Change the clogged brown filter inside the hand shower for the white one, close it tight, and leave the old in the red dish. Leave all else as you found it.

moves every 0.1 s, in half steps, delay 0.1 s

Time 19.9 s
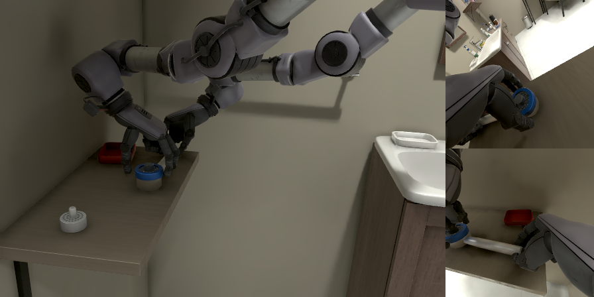C520 R476595506486579440403499523015t515532623i522561624m505562624r488543555l472540551e568528487 L467589464500600501400500501069t515495625i524411626m505411626r489460566l473463559e505518426

hold
L501500498500498500500t500498500i500503500m500503500
L501500498500496500500t500494500i499506500m500505500
Lt500491500i500504500m500505500
Lt500496500i500504500m500505500
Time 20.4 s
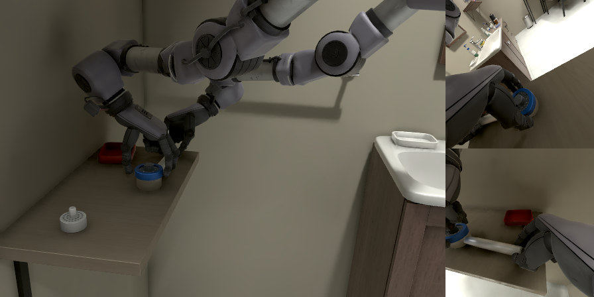C520 R476595506485579440403499523015t515532623i522561624m505562624r488543555l472540551e568528487 L467589464500600500400500499061t515492625i524416626m505415626r489460566l473463559e505519426

Lt500497500i500505500m500505500
Lt500501500i500501500m500501500
L500500500500476500500t501487499i500505500m500506499r500500499l500500499
L500502500500436500500t502473495i499511499m500512497r500500497l500500497
L503502497500406500500t503464491i499517497m500517495
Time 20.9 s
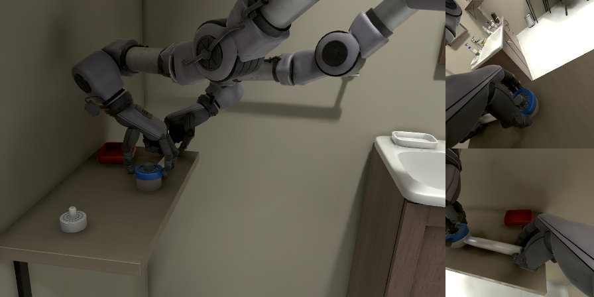C520 R476595506485579440403499523015t515532623i522561624m505562624r488543555l472540551e568528487 L467589464500600500400500493055t515488625i524418626m505418626r489460565l473462559e506521424

L503502497501394498500t502468492r500500497l500500497
L504502500501392498500t502470493i499517497r500500497l500500498
L502500501500394500500t503475495i499514499m500514497l500500498
L502500501502394501500t503480497i499511499m500512498r500500497l500500498
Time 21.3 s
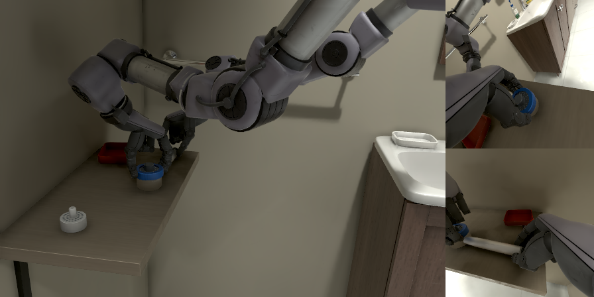C520 R476595506485579440403499523015t515532623i522561624m505562624r488543555l472540551e568528487 L467589464500600499430500429052t514486624i524419625m505419625r489460561l473462555e515536408

L502500501502394501500t502484498i499508500m500509499l500499498
L502500501502394501500t501488499i499507500m500507499r500499497l500499498
L502502501500394500500t501490499i500506500m500506499l500499498
L502500501500418500500t501494500i500503500m500503500r500500499l500500499
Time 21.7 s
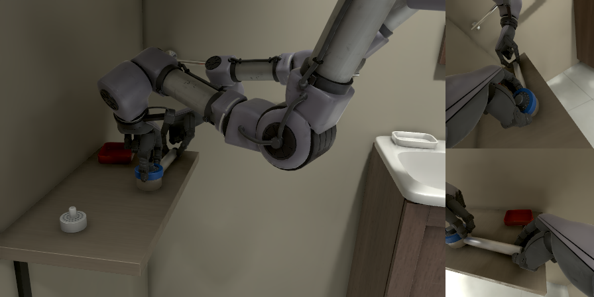C520 R476595506485579440403499523015t515532623i522561624m505562624r488543555l472540551e568528487 L467589464500600500500500400053t515487625i524419626m505419626r489460558l473462553e533545400

L502500501502462501500t500499500i500500499m500501500r500501502l500501501
Lt500499500i500499500m500499500r500501502
Lt500499500i500499500
L502502501497524501500t501500500i500499500m500499500
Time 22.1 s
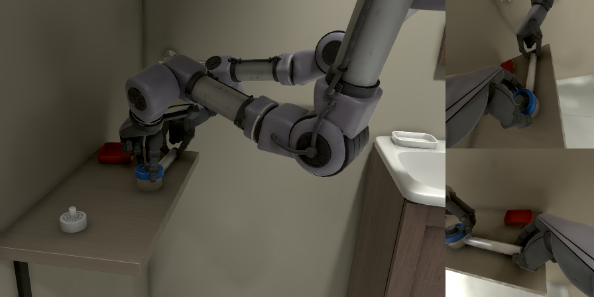C520 R476595506485579440403499523015t515532623i522561624m505562625r488543555l472540551e568528487 L467589464500600501536501407056t515489625i524418625m505418626r489460559l473462553e543547401

L502502501497566501500i500498500m500498500
L499500497500596500500t500504500i500495500m500495500
L497500497501606498500t500508499i501493500m500493499r500500503l500500503
L499500497501606498500i500496500m500496500r500500505l500500504
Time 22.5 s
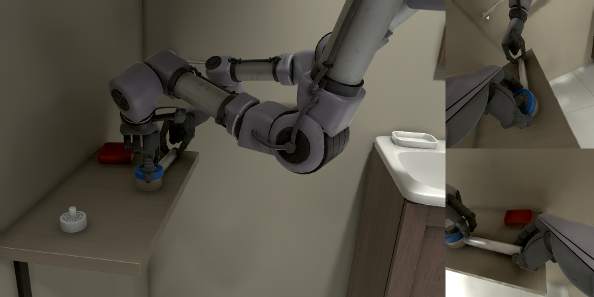C520 R476595506485579440403499523015t515532623i522561624m505562625r488543555l472540551e568528487 L467589464500600500497500400060t516491625i524415625m505416626r489460559l473462553e533545400

L501500498500606500500t500502500i500499500r500500505l500500504
L501500498500606500500r500500504l500500503
L500498500501608498500l500500502
Ri499483493m500486494 L500498500499608497500t500495500i500503500m500503500l500500502
